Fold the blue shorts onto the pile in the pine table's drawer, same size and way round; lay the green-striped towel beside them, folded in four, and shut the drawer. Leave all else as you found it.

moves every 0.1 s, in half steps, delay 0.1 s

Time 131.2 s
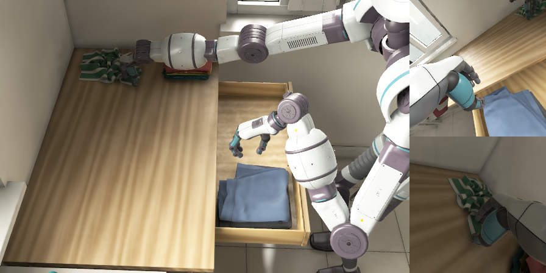C548 R419875675498600502444498583041t521527653i530588654m506588654e546795635 L538829532500600500600500499045t522475653i530409654m506409655e614848459

hold
Rt501502500i500498500m500498500
R502508501t501508499i500496500
Rt502517497i500491498m500496499
Rt502521495i500488497m500494498
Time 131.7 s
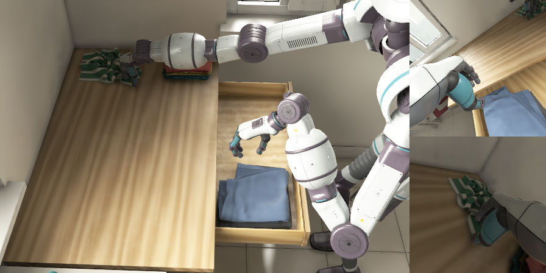C548 R419875675499600501444498583037t521529653i530586654m506587654e546795635 L538829532500600500600500499045t522475653i530409654m506409655e614849459

Rt501512497i500493498m500495499
Rt500505499i500496500m500496500
R500500500t500498501i500500501
Rt500499501i500499501
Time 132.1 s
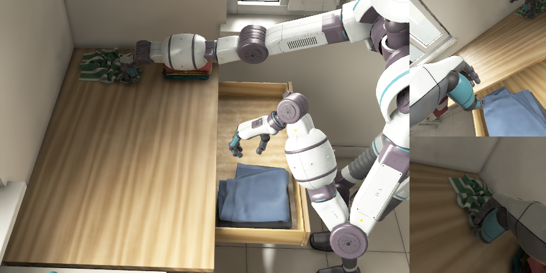C548 R419876675498600502444497583011t523547650i530576653m506580653e546796635 L538829532500600500600500499045t522475653i530409654m506409655e614849459

Rt500500501m500498500
Rt500502500i500498500m500498500
Rt500504499i500496499m500497500
Rt500506499i500495499m500496500
Rt501510497i500493498m500495499
Rt501512496i500492497m500495498
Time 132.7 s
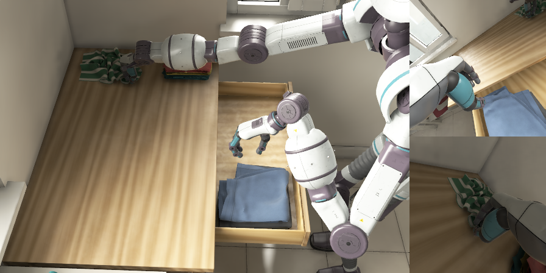C548 R419876675498600502444497583004t523550650i530572652m506577653e546796634 L538829532500600500600500499045t522475653i530409654m506409655e614849459

Rt501513495i499490497m501494498
Rt502516494i499488496m501495499
Rt502518492i499486495m500495499
Rt502520491i500484494m500496499
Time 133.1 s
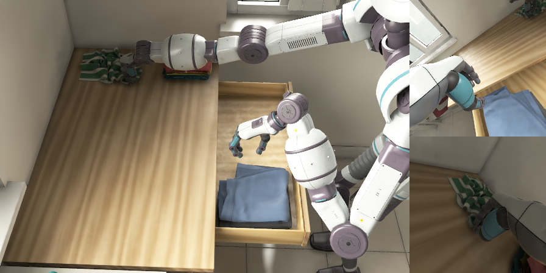C548 R419876675498600502444497583000t522553650i529571653m506570651e546796634 L538829532500600500600500499045t522475653i530409654m506409655e614848459

Rt503520491i500483494m500496499
Rt503521491
Ri499482493
Rt503521491m500498500
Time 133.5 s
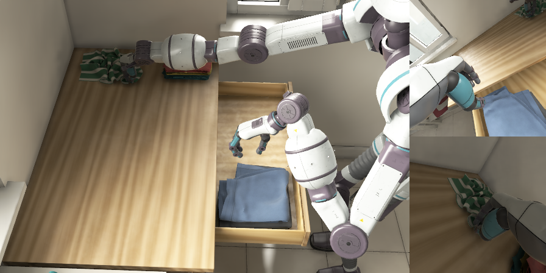C548 R419876675498600502444497583000t522555649i530571653m506566650e546796634 L538829532500600500600500499045t522475653i530409654m506409655e614848459

Ri500481492m500497499
Ri500480492
Rt503520491
hold
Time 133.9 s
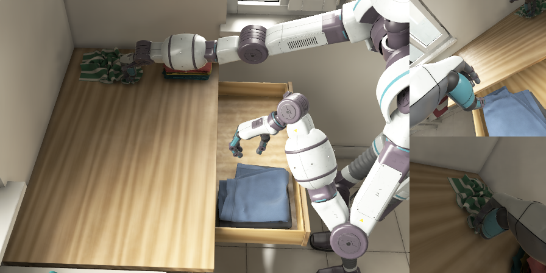C548 R419876675498600502444497583000t521559648i530568653m506564650e546796634 L538829532500600500600500499045t522475653i530409654m506409655e614849459

Rm500497499
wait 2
R501496494502502501500i499482493
R505488487504502502500
R505482478507500504500t505517492
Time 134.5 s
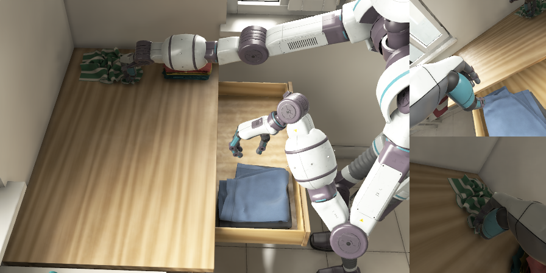C548 R419875674498600503444497583000t520559648i530569654m506564651e547797634 L538829532500600500600500499045t522475653i530409654m506409655e614848459

R507474474509500505500t505518492
R509470466509500505500m501496499
R511466463509500505500t501488505i500501501m500505504
R512462457511500506500t501492505i500498501m500501503
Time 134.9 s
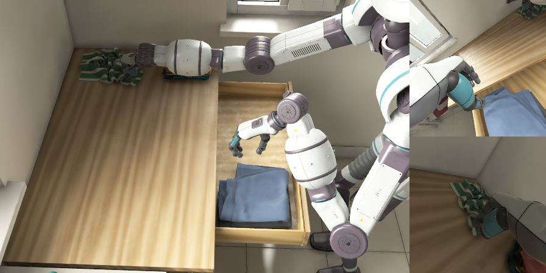C548 R421870669494600508445490583000t520559649i529569654m506565652e553808633 L538829532500600500600500499045t522475653i530409654m506409655e614849459

R512462457512500507500t501494504i500496500m500499502
R510474469t501499500i500497499m500499500
R505490487504500502500t502515495i500488496m500495498
Rt504527489i499481493m500491496
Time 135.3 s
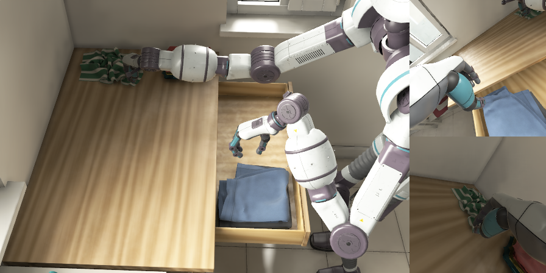C548 R423863662491598514445483582000t521552653i530567654m506565654e559817630 L538829532500600500600500499045t522475653i530409654m506409655e614849459

Rt503519493i499487495m500494497
Rt502510496i500491496m500498499
Rt501501499i501497499m500501501
Rt501500500i501498500m500501501
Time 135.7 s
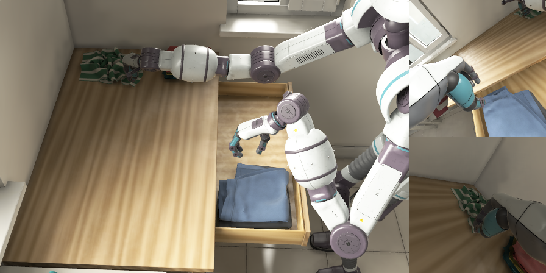C548 R423864662490598515445483582000t520554652i530566655m505563653e559817630 L538829532500600500600500499045t522475653i530409654m506409655e614849459

Rt501500500i500499500
R499502502t500496500i500503500m500505501
R499502506t500482501i501517501m500518502
R497502510497502501500t501472501i501529501m500529501
R498502512t500467501i500528500m501530500
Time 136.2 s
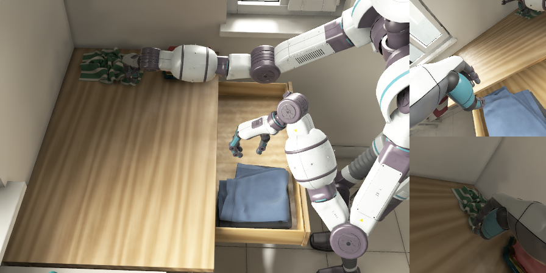C548 R423864663490598515445483582004t521546653i531572655m505570655e559817631 L538829532500600500600500499045t522475653i530409654m506409655e614849459

R497504514496502500500t500478500i499519499m501519499
R497504514496500500500t500489499m500509499
R496502516495500502500
R495504518495502502500t501500500i500500499
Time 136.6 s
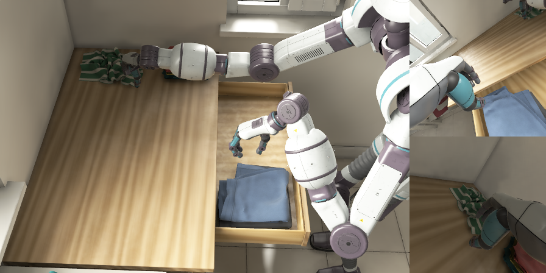C548 R422864665491599512446485583065t521515654i530601655m506600655e558815632 L538829532500600500600500499045t522475653i530409654m506409655e614849459

R494506519495502502500
R495504518495502502500
R497506519
R494504519495502502500
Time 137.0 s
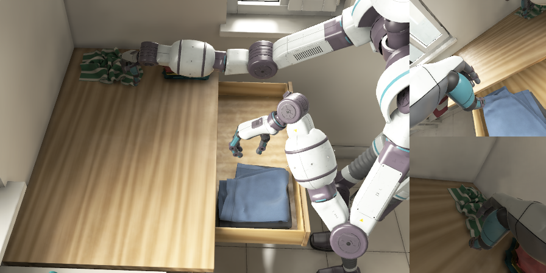C548 R421865669490599508447487584065t522515653i530601654m506601654e557813633 L538829532500600500600500499045t522475653i530409654m506409655e614848459

R494504519495502502500
R496504520495502502500
R497506519496502500500
R494504519496502500500
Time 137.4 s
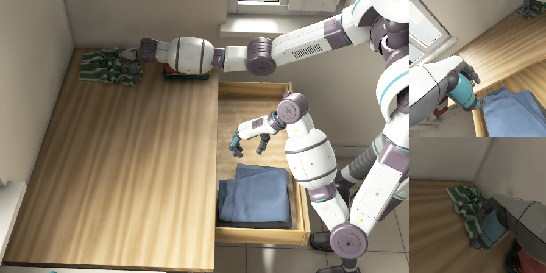C548 R420866672489599505448490585065t522515654i530601654m506601654e555810635 L538829532500600500600500499045t522475653i530409654m506409655e614848459

R495502518495502502500
R495504518
R496504516497500501500
R497504514496500500500
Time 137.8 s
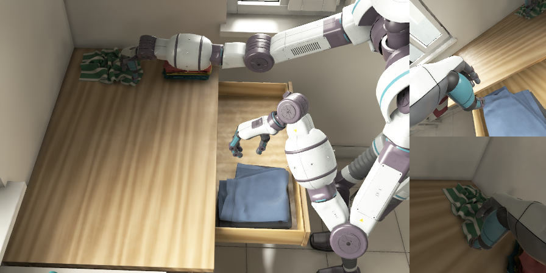C548 R419867676489599502449493586065t522515654i530601654m506601654e553807636 L538829532500600500600500499045t522475653i530409654m506409655e614849459

R498502512
R497502510497502501500
R496510507
R497522505
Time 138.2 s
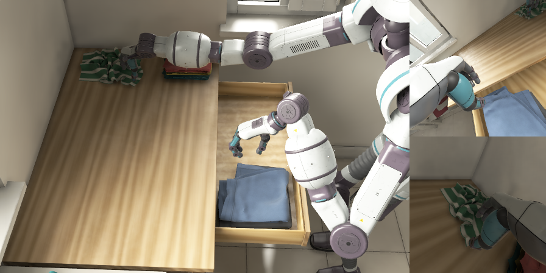C548 R418868679489599500450495586065t522515654i530601654m506601654e552804637 L538829532500600500600500499045t522475653i530409654m506409655e614849459

R497532505
R495528504
R496522503
R499518502
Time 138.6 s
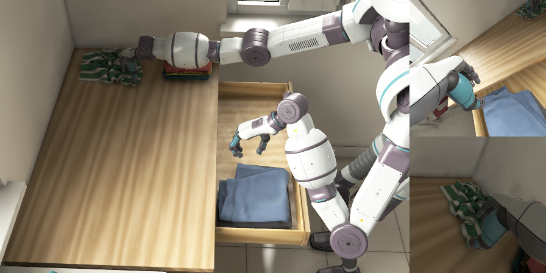C548 R417873680489599500450495586065t522515654i530601654m506601654e550800637 L538829532500600500600500499045t522475653i530409654m506409655e614849459

R499512502
hold
hold
hold
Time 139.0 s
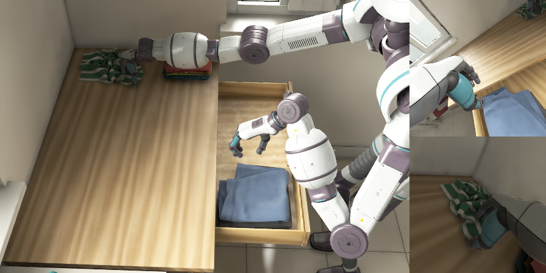C548 R417875680489599499450495586066t522515654i530601654m506601654e548798637 L538829532500600500600500499045t522475653i530409654m506409655e614848459

hold
Rt499502500i500498500m500498500
R500504500t500504500i500497500
Rt500513499i499492500m500496500
Rt501522497i499487499m500493499
Rt501524496i500485498m500491498
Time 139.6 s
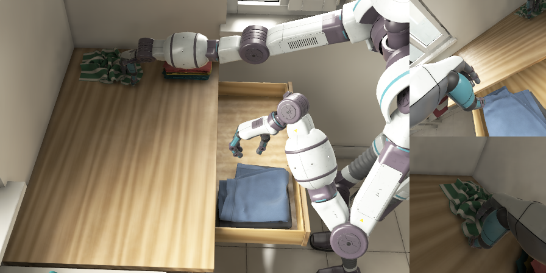C548 R417875680489599499450495587053t522523653i530595654m506597654e548798637 L538829532500600500600500499045t522475653i530409654m506409655e614849459

Rt501514498m500492499
Rt500503500i500495500m500494500
Rt499497501i500499500
Rt499494501i500503501m500500501
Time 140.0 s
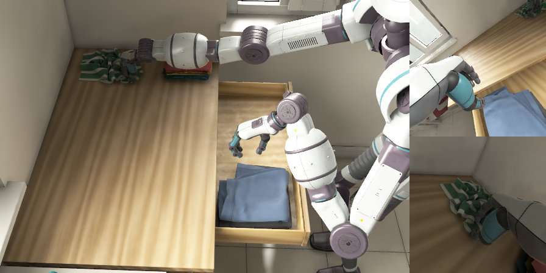C548 R417875680489599500450495586025t523539651i530582653m506588653e548798637 L538829532500600500600500499045t522475653i530409654m506409655e614849459

Rt499488502i500508501m500504501
Rt499486502i500510502m500506501
Rt500488501i500508501m500505500
R500502500t500490501m500503500
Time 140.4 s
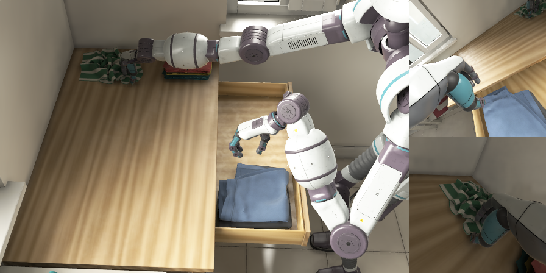C548 R417875680488599500450495586044t521527653i530591655m506592654e548798637 L538829532500600500600500499045t522475653i530409654m506409655e614848459

Rt500493501
Rt500494500
Rt500501500i500498500m500498500
Rt500506500m500499500
Rt501514498i500493499m500497499
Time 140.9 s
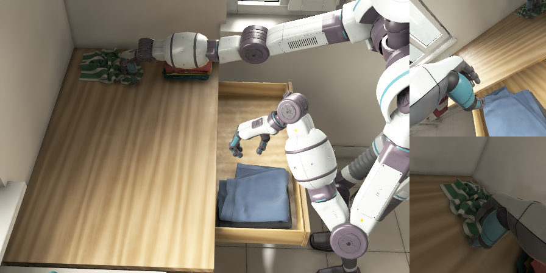C548 R417875680489599499450495587053t522520653i530593655m506593654e548798637 L538829532500600500600500499045t522475653i530409654m506409655e614849459

Rt501522496i500488498m500495499
Rt502524494i500485497m500492498
Rm500492499
Rt500506499i500495499
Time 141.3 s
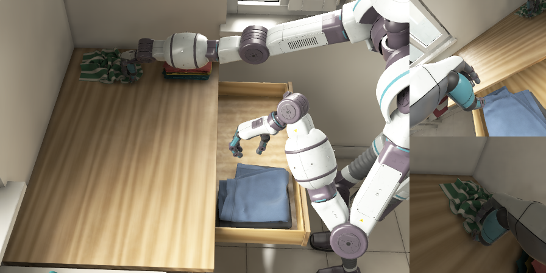C548 R417875680489599500450495587022t523542650i530581653m506587653e548798637 L538829532500600500600500499045t522475653i530409654m506409655e614849459

Rt499496503i500500501
Rt499494504i500502502m500499501
Rt499494502
Rt499497501m500498501
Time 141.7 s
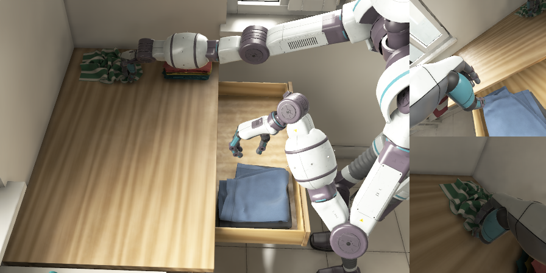C548 R417875680489599500450495586015t523544651i530577653m506582653e548798637 L538829532500600500600500499045t522475653i530409654m506409655e614848459

Rt499497501
Rt500499501
Rt500505499i500497499m500497499
R500500500t501510497i500493498m500496499
Rt502518494i500488497m500493498
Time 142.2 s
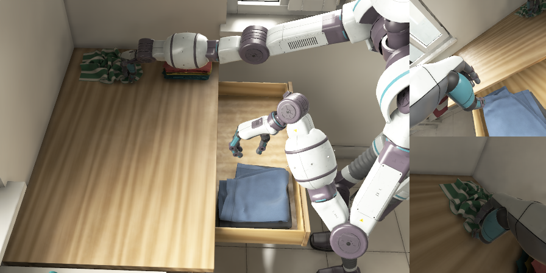C548 R417875680489599500450495586014t522544651i530576653m506579653e548798637 L538829532500600500600500499045t522475653i530409654m506409655e614848459

Rt502520493i500487496m501493498
Rt502517493i500489496m501493498
Rt502514494i499489496m500494498
Rt502514494i499488496
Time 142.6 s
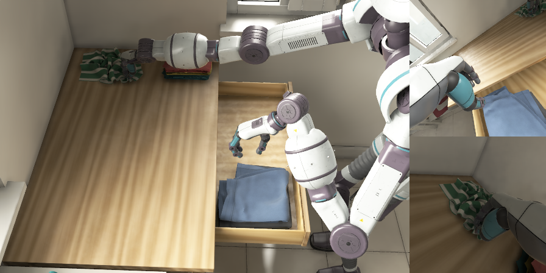C548 R417875680489599500450495586000t522557647i530569652m507571651e548798637 L538829532500600500600500499045t522475653i530409654m506409655e614849459

Rt502514494i499487495m500497499
Rt503515494i500485495m500497500
Rm500497500
Rt503516493i499484494m500497499
Rt503517493i499484493m500496499
Ri499483493
hold
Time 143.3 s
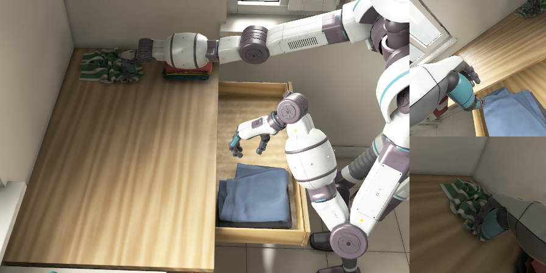C548 R417875680489599500450495586000t521558648i530569653m506566651e548798637 L538829532500600500600500499045t522475653i530409654m506409655e614849459

Rt504518492i499482493m501497499
Rm501497499
Rm500497499
Rt504519491i500481492m500497499
Rm500497499
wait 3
R501496498
R502490496
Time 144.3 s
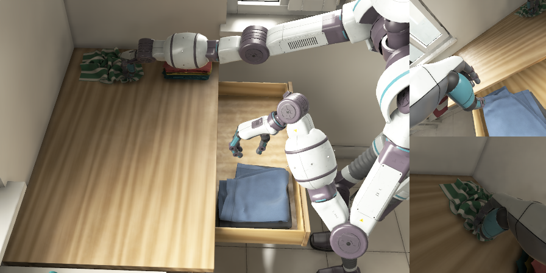C548 R417875680489599500450495586000t522558649i531569653m506564651e548798637 L538829532500600500600500499045t522475653i530409654m506409655e614849459

R502488496
R502486496
R502486496
R503488495
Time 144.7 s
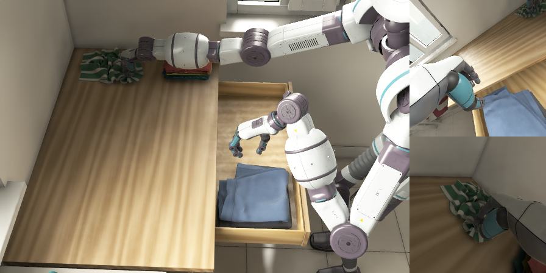C548 R417873679488599500450494586000t522558649i531569654m506564651e550801637 L538829532500600500600500499045t522475653i530409654m506409655e614848459

R502488496
R500488496t499490504i499502501m500505503
R502488496t499493504i499498501m500501503
R503488495
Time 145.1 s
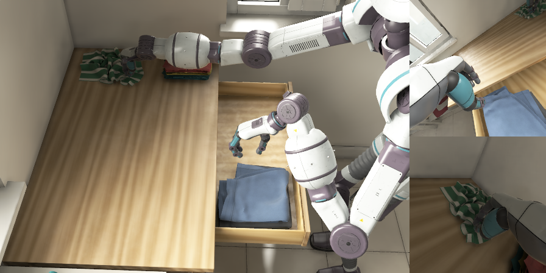C548 R418870678488599500450495587000t522555651i531570654m506566653e551803637 L538829532500600500600500499045t522475653i530409654m506409655e614849459

R503488495t500499501i499495500m500498501
R500488496t501507498i499494498m500498499
Rt503520493i499487495m500494497
Rt503523490i500485493m500493496
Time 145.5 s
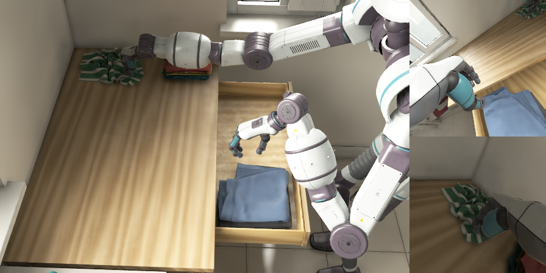C548 R418868678489599500450495586000t521552653i529566654m506564654e552805637 L538829532500600500600500499045t522475653i530409654m506409655e614849459

Rt503515495i500490496m500496499
Rt502509496i500493497m500499499
R500498500500496500500t501498499i500503500m500507501
R500498500501492498500t500477502i501515502m500520502
R499500502501490498500t500463502i500528502m500533503
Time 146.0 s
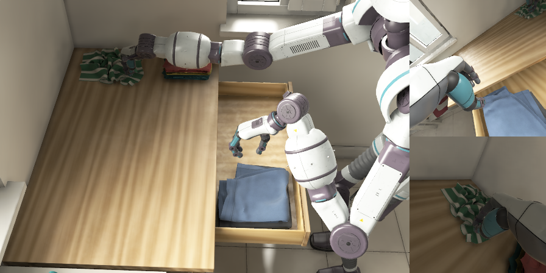C548 R418868677489599500449495586000t521553652i531567654m506565653e552805637 L538829532500600500600500499045t522475653i530409654m506409655e614848459

R497500501501488498500t500468501i499528500m500524500
R497500501501486498500t500483499m500515499
R497500501500484496500
R497498501500484496500t500499500
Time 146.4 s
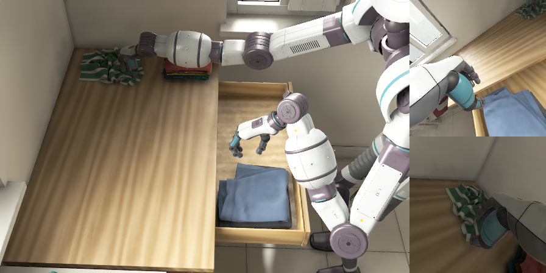C548 R418868677490600499442495582058t521518653i530597655m506596655e553806638 L538829532500600500600500499045t522475653i530409654m506409655e614849459

R496496503499482497500
R497500501501482498500
R497500501502480496500
R496500498500480496500i500499500
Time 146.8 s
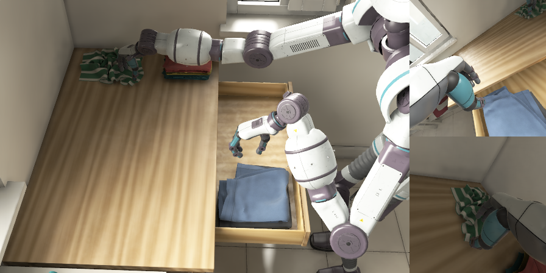C548 R417867678493600499433496574061t521517653i530599655m506598655e553805640 L538829532500600500600500499045t522475653i530409654m506409655e614849459

R496498500500480496500
R497498501500480496500
R497498501502480496500
R497498501501482498500
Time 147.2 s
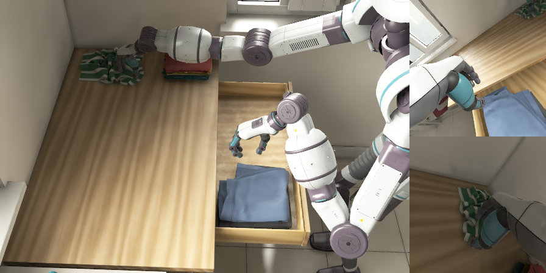C548 R417867677496600499423498563061t521517653i530598655m506598655e552803641 L538829532500600500600500499045t522475653i530409654m506409655e614849459

R497500501499482497500
R497500501499482497500
R497498501501484498500
R497498501501486498500
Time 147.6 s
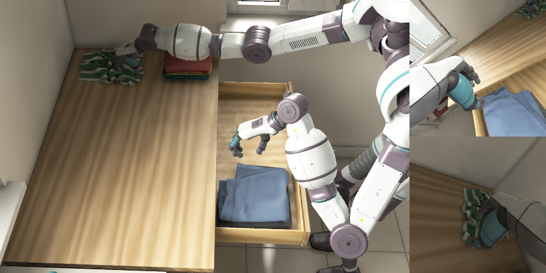C548 R416867678498600499415499553061t521517653i530598655m506598655e552801643 L538829532500600500600500499045t522475653i530409654m506409655e614848459

R497498501499488497500
R497498501499488497500
R498504499501490498500
R497518501501494498500
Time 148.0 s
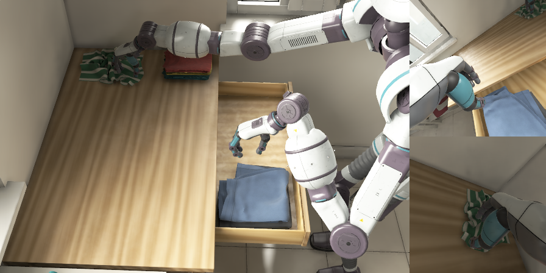C548 R416867678500600499411500545061t521517653i530598655m506598655e551799644 L538829532500600500600500499045t522475653i530409654m506409655e614848459

R496530500
R495534502
R496534500
R497526501
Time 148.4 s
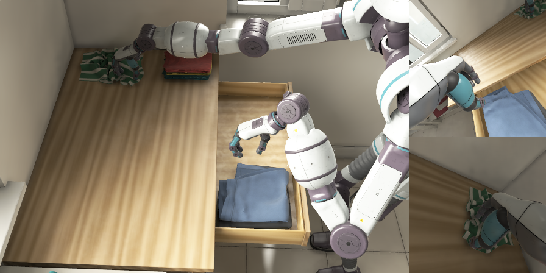C548 R415872678501600500409501542061t521517653i530598655m506598655e548794643 L538829532500600500600500499045t522475653i530409654m506409655e614849459

R500518500
hold
hold
R502504501
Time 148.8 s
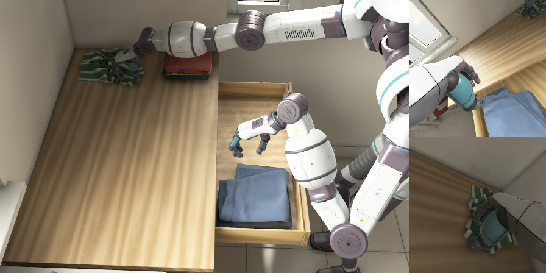C548 R415875678501600500409501542061t521517653i530598655m506598654e544786642 L538829532500600500600500499045t522475653i530409654m506409655e614848459

Ri500501500
hold
R502504501
hold
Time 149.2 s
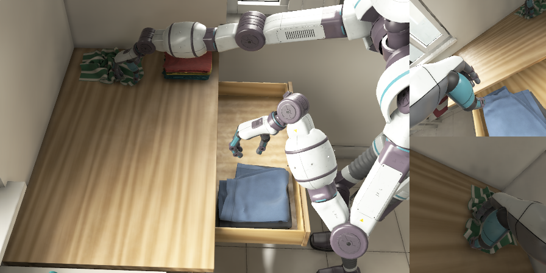C548 R415875678500600500409500542061t521517653i530598655m506598654e545786642 L538829532500600500600500499045t522475653i530409654m506409655e614849459

hold
Ri499501499
Rt500501500i500499500
R502504501t501509499i500494499m500497499e493480501
Rt501518498i500489499m500495499e489474499
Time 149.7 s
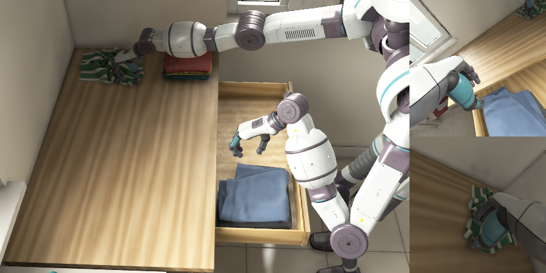C548 R415875678500600500409500542061t521517653i530598654m506598654e544786642 L538829532500600500600500499045t522475653i530409654m506409655e614849459

Rt502523496i500485498m500492499
Rt501513498i500490499m500493500
Rt500503500i500495500m500495500
Rt499497501i500500501
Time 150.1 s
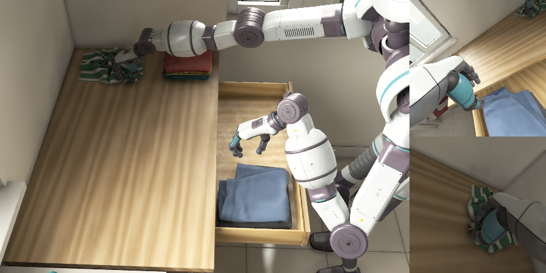C548 R415876678501600500409500542028t523539650i530584653m506590653e543782642 L538829532500600500600500499045t522475653i530409654m506409655e614849459

Rt499492502i500505501m500501501
Rt499487502i500509501m500504501
Rt499487502i500510501m500505501
Ri500508501m500505501
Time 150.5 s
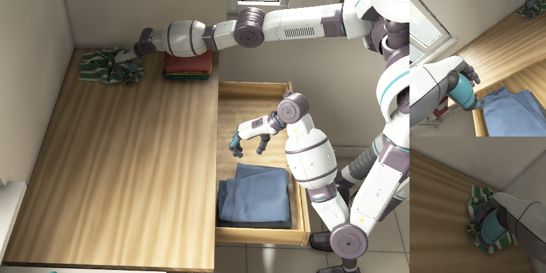C548 R415875678501600500409500542037t522531652i530587654m506589654e543782642 L538829532500600500600500499045t522475653i530409654m506409655e614849459

Rt500496500i500506501m500504501
Ri500505501m500503501
Rm500503501
Rt500502500i501500500m500501500
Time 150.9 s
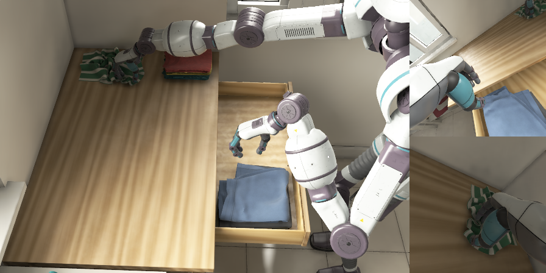C548 R415875678500600500409500542051t521522653i530594655m506594654e543782642 L538829532500600500600500499045t522475653i530409654m506409655e614849459

Rt501508499i500495499m500498499
Rt501515498i500490499m500495499
Rt502520496i500487498m500493499
R503504499t502524493i500483496m500491498
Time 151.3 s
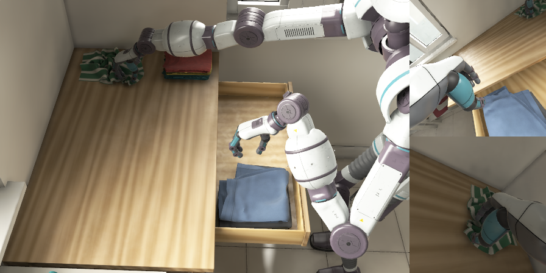C548 R414875678500600500409500542036t522533652i530588654m506591654e543782642 L538829532500600500600500499045t522475653i530409654m506409655e614849459

Rt501515497i500489498m500492499
Rt500506499
Rt499496503i500500501
Rt499494503i500501501m500498501
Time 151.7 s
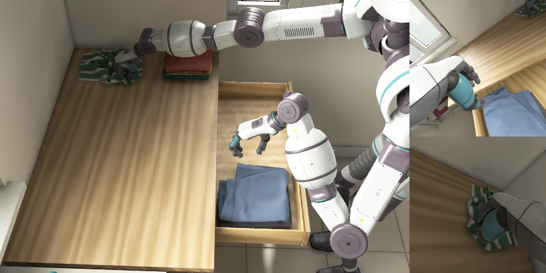C548 R415876678501600500409501542008t523550648i530575652m506582652e543782642 L538829532500600500600500499045t522475653i530409654m506409655e614849459

Rt499494502i500502501
Rt499495502i500502501m500499501
Rt499496502i500502502
Rt500501500i500500501m500498500
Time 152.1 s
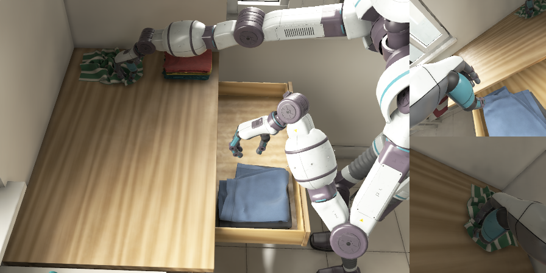C548 R415876678501600500409501542015t522543651i530577653m506581653e543782642 L538829532500600500600500499045t522475653i530409654m506409655e614849459

Rt501505499i500497500m500497500
Rt501512497i500493498m500495499
Rt501512497i500492498m500495499
Rt502518493i499488496m500493498
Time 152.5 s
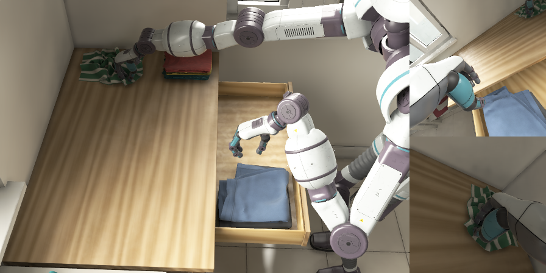C548 R415876678501600500409501542004t523550650i530572653m506577653e543782642 L538829532500600500600500499045t522475653i530409654m506409655e614849459

Rt502516493i499489496m500493498
Rt502520492i500486495m500492498
Rt502520491
Rt502521491i500484494m501492497
Rt502522491m501492497
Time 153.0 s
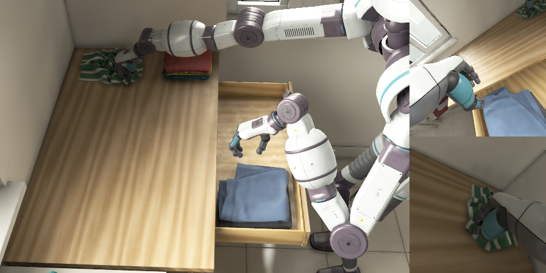C548 R415876678501600500409501542001t523551650i531571653m506573653e543782642 L538829532500600500600500499045t522475653i530409654m506409655e614849459

hold
Rt502523490i499483494m501491497
hold
hold
Rt502524490i498482493m500491496
hold
Rt502525489m500490496
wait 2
Ri500481493
hold
Ri500481492e506512501 L499500497
R500500500t503526489m501490496e514538503 L498500487500502500500
